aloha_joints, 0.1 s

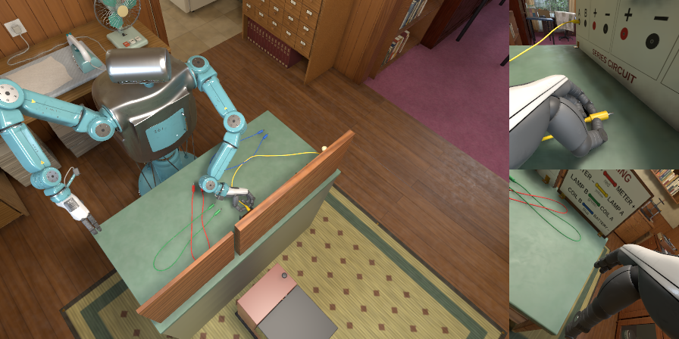R joints 35 147 -61 136 -14 8 128, 319 -469 154, 0 0 -100, 100 0 0, 96, tips 15 -12 123, 21 106 124, 4 106 125. L joints 90 -2 -111 69 -145 95 3, 645 52 -2, 71 -9 -70, -12 -99 0, 1, tips 18 -34 106, 19 -56 108, 7 -44 72. Torso joints 201. Base. Camera 1040 -359 1294, -35 38 -86, 69 73 4
[1.565, -0.032, -1.945, 1.212, -2.537, 1.659, 0.055, 0.01, 0.018, -0.034, 0.106, 0.019, -0.056, 0.108, 0.007, -0.044, 0.072, 0.619, 2.562, -1.066, 2.378, -0.250, 0.141, 2.234, 1.00, 0.015, -0.012, 0.123, 0.021, 0.106, 0.124, 0.004, 0.106, 0.125, 0.201, 0.000, 0.000, 0.000]

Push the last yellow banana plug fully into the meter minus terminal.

[1.570, -0.029, -1.943, 1.225, -2.533, 1.667, 0.058, 0.00, 0.019, -0.044, 0.101, 0.021, -0.045, 0.102, 0.007, -0.044, 0.070, 0.619, 2.562, -1.066, 2.378, -0.250, 0.141, 2.234, 1.00, 0.015, -0.012, 0.123, 0.021, 0.106, 0.124, 0.004, 0.106, 0.125, 0.201, 0.000, 0.000, 0.000]
